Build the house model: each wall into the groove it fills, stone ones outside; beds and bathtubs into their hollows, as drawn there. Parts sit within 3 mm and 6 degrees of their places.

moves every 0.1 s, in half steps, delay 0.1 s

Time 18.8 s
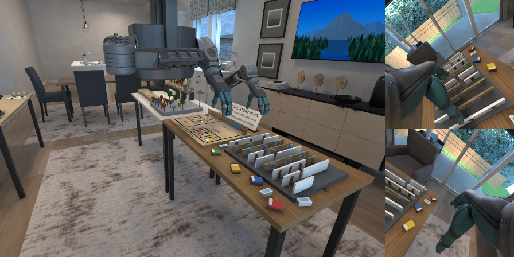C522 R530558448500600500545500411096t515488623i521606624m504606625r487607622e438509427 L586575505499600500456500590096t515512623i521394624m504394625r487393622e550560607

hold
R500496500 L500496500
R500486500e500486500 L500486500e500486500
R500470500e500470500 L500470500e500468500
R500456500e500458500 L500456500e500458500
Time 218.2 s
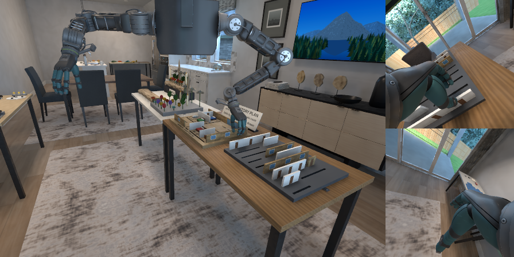C522 R376541458500600500500500400096t515488623i521606624m504606625r487607622e352466566 L570608503502600495457505590035t515478624i524428625m507429625r490460566e629503544

L601500463
L604500471500500498500
L607500479
L607500481
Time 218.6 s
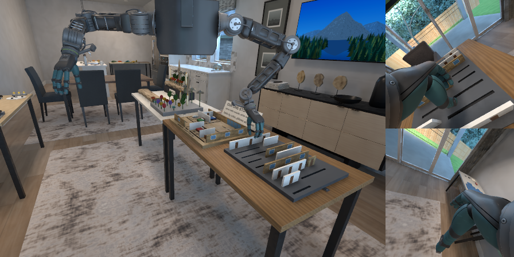C522 R376541458500600500500500400096t515488623i521606624m504606625r487607622e352466566 L589608496503600495457505590035t515478624i524428625m507429625r490460566e633493544

L607500485
L607502485500498500500
L599510486
L585524489
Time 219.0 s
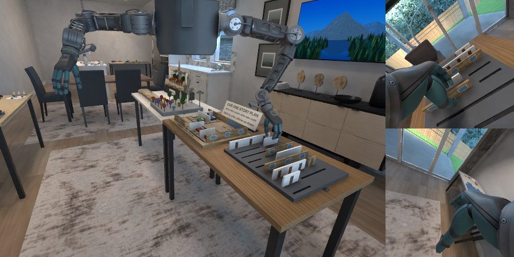C522 R376541458500600500500500400096t515488623i521606624m504606625r487607622e352466566 L612608493503600495456506590035t515478624i524428625m507429625r490460566e635482544

L558532495
L526528498
L504518500
hold
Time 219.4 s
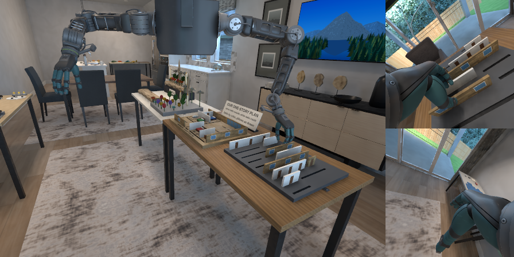C522 R376541458500600500500500400096t515488623i521606624m504606625r487607622e352466566 L625613491503600495456505590035t515478624i524428625m507429625r490460566e635483544

L500502500
hold
hold
hold
L500520500t500495500i500504500m500505500
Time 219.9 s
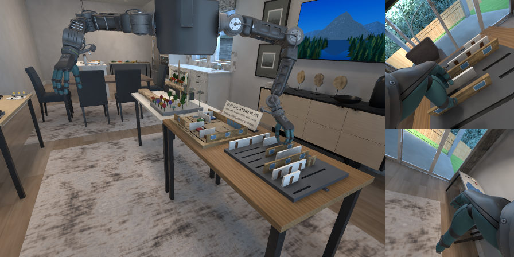C522 R376541458500600500500500400096t515488623i521606624m504606625r487607622e352466566 L625614491503600495456506590035t515478624i524428625m507429625r490460566e635484544

L500540500500500498500
L498544500t500495500i500504500m500505500
L500534500t500495500i500504500m500505500
L502518500t500496500i500504500m500505500
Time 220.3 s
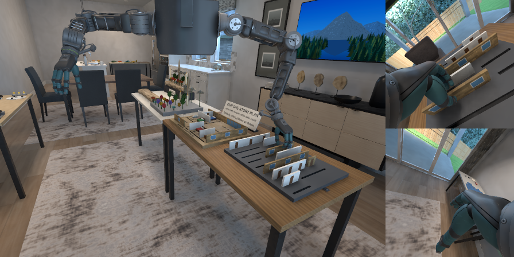C522 R375541458500600500500500400096t515488623i521606624m504606625r487607622e352466566 L625621491504600495456506590025t515473624i524433625m507434625r490460566e633492544

L500506500t500496500i500504500m500505500
Lt500496500i500504500m500505500
Lt500495500i500504500m500505500
L500500500t500495500i500504500m500505500
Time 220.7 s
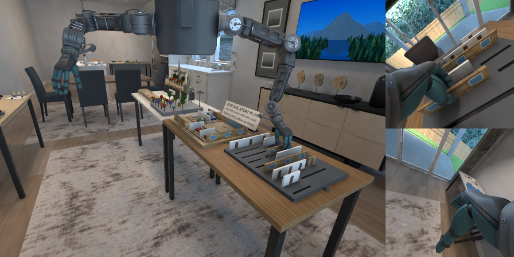C522 R376541458500600500500500400096t515488623i521606624m504606625r487607622e352466566 L625623491504600495456506590016t515469624i524437625m507439625r490460566e633493544

Lt500495500i500504500m500505500
Lt500495500i500504500m500505500
Lt499500500i500505500m500501500
Lt500500499i500505500
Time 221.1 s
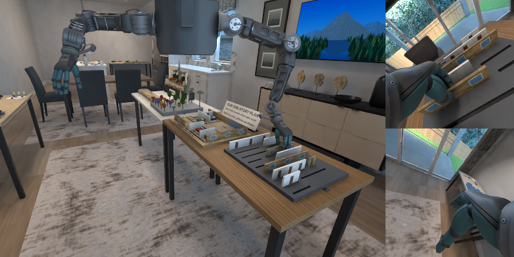C522 R376541458500600500500500400096t515488623i521606624m504606625r487607622e352466566 L625623491504600495456506590006t515464625i524442625m507444626r490460566e633493544

Li500505500
Lt500493498i499501499m499504498
Lt501485496i498503498m499507497r500500498
Lt502480494i498505497m499509496r500500497
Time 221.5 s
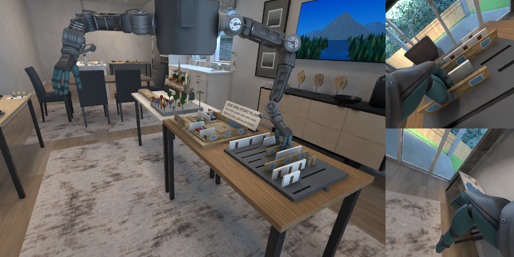C522 R376541458500600500500500400096t515488623i521606624m504606625r487607622e352466566 L625623491504600495456506590006t515466624i524445626m507445626r490460566e633493544

Lt502481494i498508497m499510496
L500496500r500500497
L500482500m500510495r500500497
L500462500
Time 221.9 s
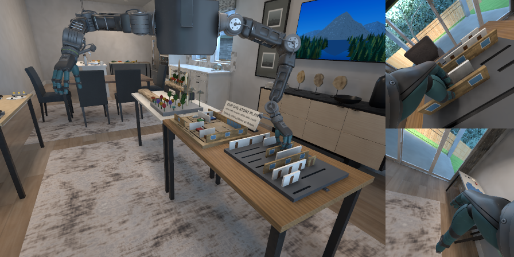C522 R375541458500600500500500400096t515488623i521606624m504606625r487607622e352466566 L625622491504600495456506590003t515462625i523444625m506445626r490460562e633491544

L496434498r500500497
L486414495
L461412489500502500500
L435426485500504500500m498510495r500499498
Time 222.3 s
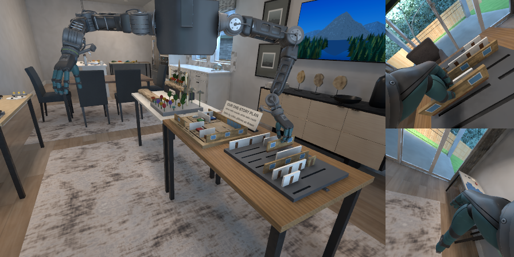C522 R376541458500600500500500400096t515488623i521606624m504606625r487607622e352466566 L624610491504600495456506590003t515463625i523444625m507445626r490460559e635481544

L410456482500510502500
L398484479500520502500
L392498477500530500500r500499499
L392500477500536500500
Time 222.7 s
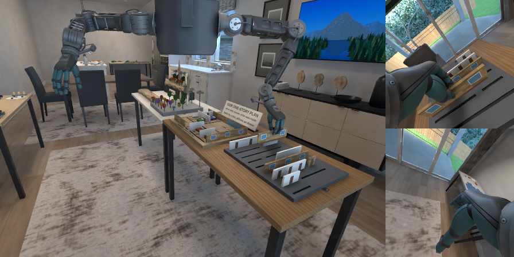C522 R376541458500600500500500400096t515488623i521606624m504606625r487607622e352466566 L606600487503600495463506593003t515463625i523444625m506445626r490459557e636477543

L392500477500538500500
L392500479500540500500t501483494r500499499
L390498485500540502500e489544485
L391498491500540502500
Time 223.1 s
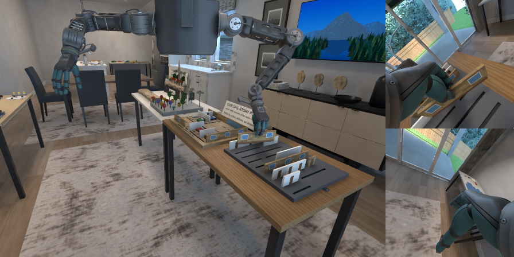C522 R376541458500600500500500400096t515488623i521606624m504606625r487607622e352466566 L583600482503600495490506599003t515463625i523444625m506445626r490458556e634488542

L392498501500542500500
L391500517500542500500
L394500533500540502500
L401500542500540502500
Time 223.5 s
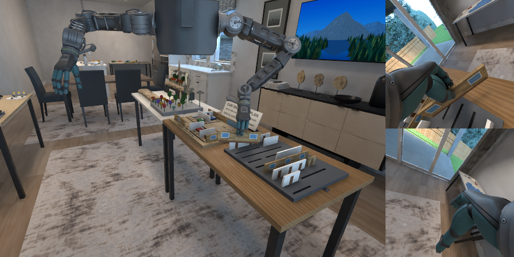C522 R375541458500600500500500400096t515488623i521606624m504606625r487607622e352466566 L557600483500600494524506597003t515463625i523444625m506445626r490457556e630500539

L409500558500540500500
L416500569500540500500t500483494
L425500581502540502500e488524499
L433500586500540502500e490518499
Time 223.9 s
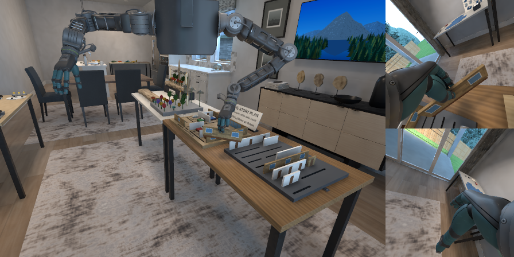C522 R375541458500600500500500400096t515488623i521606624m504606625r487607622e352466566 L540600493499600494548505588003t515463625i523444625m506445626r490457556e628505539

L441498591500540500500
L446498597502540500500
L448500599502540500500
L450500597500540500500
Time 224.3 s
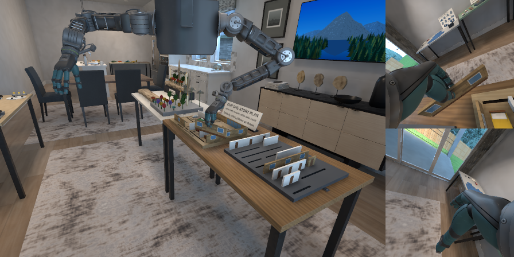C522 R375541458500600500500500400096t515488623i521606624m504606625r487607622e352466566 L525600515497600496574505567003t515463625i523444625m506445626r490457556e625510540

L450500599500536502500
L452502596502530502500
L455506590502522500500e475538510
L460510578500512500500e473540512
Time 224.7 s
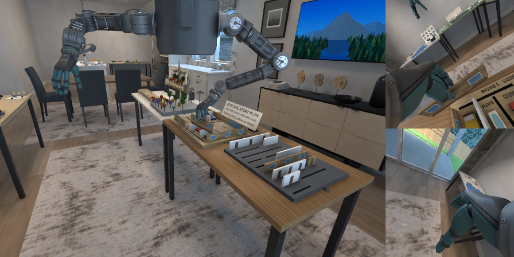C522 R376541458500600500500500400096t515488623i521606624m504606625r487607622e352466566 L515600534495600497587506549003t515463625i523444625m506445626r490457556e622515542

L476516548500506500500e479528512
L492518521
L500512502
hold
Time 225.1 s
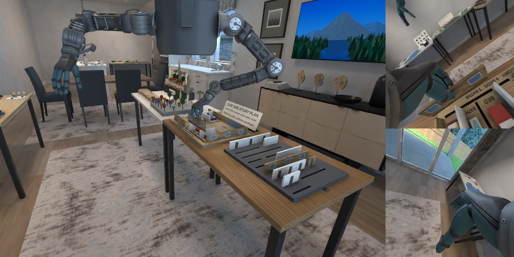C522 R376541458500600500500500400096t515488623i521606624m504606625r487607622e352466566 L510603545496600497590505543003t515463625i523444625m506445626r490457556e618521544

hold
hold
hold
L496502496502506498500
L492506495502512496500t499483494i499508497
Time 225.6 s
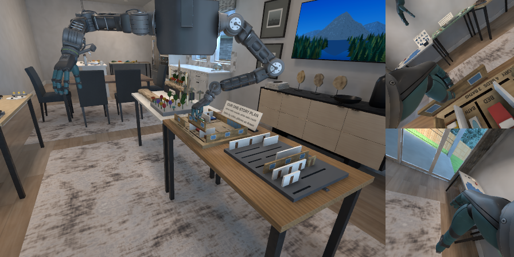C522 R376541458500600500500500400096t515488623i521606624m504606625r487607622e352466566 L510603545496600497590505543003t515463625i523444625m506445626r490457556e617521544

L492510495
L496516500
L500528500
L500542500
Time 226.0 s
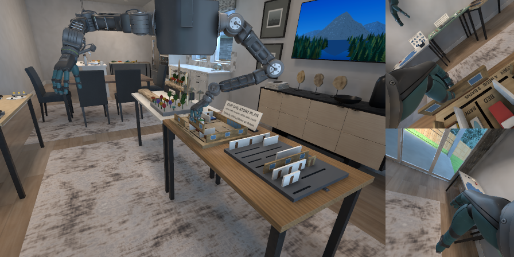C522 R375541458500600500500500400096t515488623i521606624m504606625r487607622e352466566 L508606544497600498592503538003t514463625i524444625m506445626r490457556e616523542

L500548500
L500548502
L500534500
L500518500
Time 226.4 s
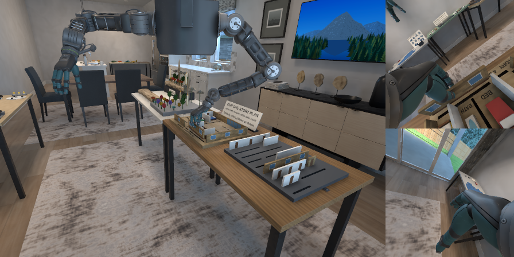C522 R376541458500600500500500400096t515488623i521606624m504606625r487607622e352466566 L508615544497600498592503538003t514463625i524445625m506445626r490457556e613526543

L500506500
hold
hold
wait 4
L506502501502498500500
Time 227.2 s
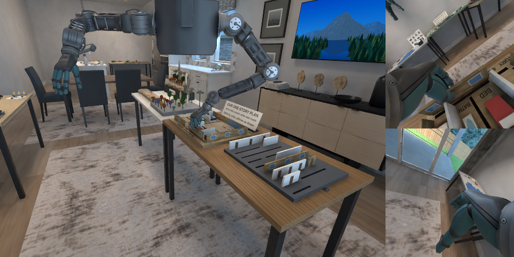C522 R376541458500600500500500400096t515488623i521606624m504606625r487607622e352466566 L508617544497600498592503538003t514463625i524445625m506445626r490457556e612527543

L510504503504496500500
L508504503504496500500
hold
L500506500
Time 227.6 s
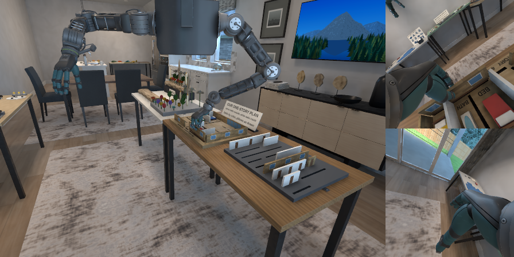C522 R376541458500600500500500400096t515488623i521606624m504606625r487607622e352466566 L510618545497600500592502540003t514463625i524445625m506445626r490457556e613526544

L500510498
L500510498
L500508496
L502506498
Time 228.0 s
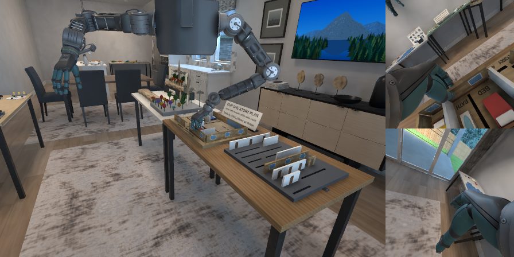C522 R375541458500600500500500400096t515488623i521606624m504606625r487607622e352466566 L510620544497600500591502540003t514463625i524445625m506445626r490457556e612527544

L502508498
L500510500498500498500
L498510502496500498500
L500506502496500498500
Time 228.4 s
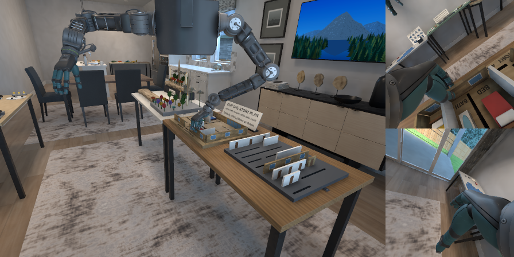C522 R375541458500600500500500400096t515488623i521606624m504606625r487607622e352466566 L510622545498600500592502540003t515463625i524445625m506445626r490457556e612528544

hold
hold
hold
hold
Lt500492497i499504498m500506497
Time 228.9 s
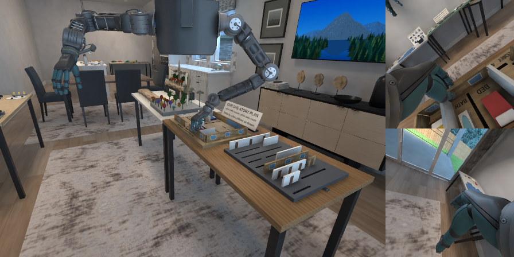C522 R375541458500600500500500400096t515488623i521606624m504606625r487607622e352466566 L510622545498600498591503540003t514463625i524445625m506445626r490457556e611528545

Lt500501500i500501500m500501500
Lt500502500i500498500m500498500
Lt500503500i500495500m500495500
Lt500509499i501488500m500488499r500501502
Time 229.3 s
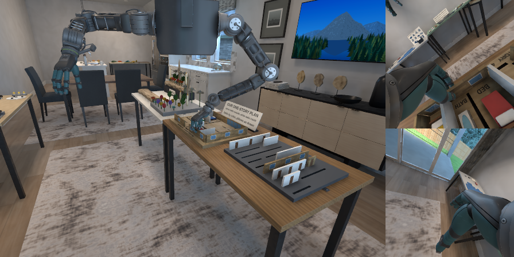C522 R376541458500600500500500400096t515488623i521606624m504606625r487607622e352466566 L510622545498600498592502540008t515466625i524443625m506443626r490457556e611528545

Lt500514499i500484500m500484499r500501505
Lt500511500i500489500m500488500r500501505
Lt500506500r500501505
Lr500501505
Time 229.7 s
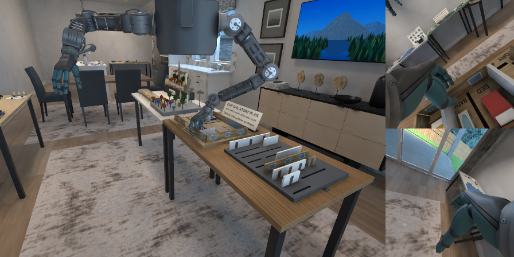C522 R376541458500600500500500400096t515488623i521606624m504606625r487607622e352466566 L510622545498600498592502540035t515478624i524429625m506429625r490458561e611528545

Lr500501505
Lr500501503
hold
L500488500
